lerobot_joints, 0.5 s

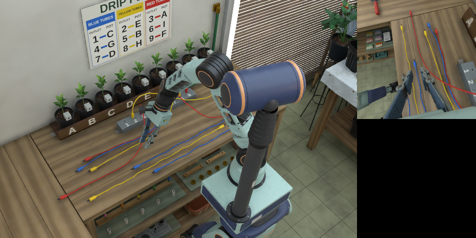R joints -39 25 -29 123 56 43 56, 419 213 143, 2 41 -91, 100 4 4, 26. Torso joints 368. Base. Camera -536 780 1486, 54 -41 -73, -58 -82 4
{"j1.pos": -39.4, "j2.pos": 24.6, "j3.pos": -28.8, "j4.pos": 122.6, "j5.pos": 55.8, "j6.pos": 43.3, "j7.pos": 55.9, "grip.pos": 19, "t1.pos": 368.0, "forward.pos": 0.0, "left.pos": 0.0, "turn_left.pos": 0.0}

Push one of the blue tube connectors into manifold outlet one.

{"j1.pos": -24.0, "j2.pos": 40.5, "j3.pos": -16.4, "j4.pos": 124.4, "j5.pos": 88.1, "j6.pos": 52.0, "j7.pos": 22.9, "grip.pos": 19, "t1.pos": 368.5, "forward.pos": -0.1, "left.pos": 0.2, "turn_left.pos": 0.0}
